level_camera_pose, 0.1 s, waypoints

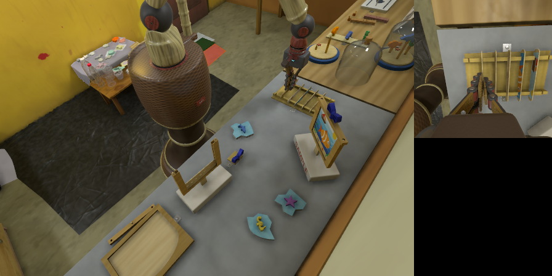R 291 727 822, 0 100 0, 73 0 -68, 1. Base. Camera 1577, -11 79 61, 99 13 0
R573682455500600500573500432001 B500500500

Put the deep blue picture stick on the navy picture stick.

R566665448500600500573500431000 B501501500
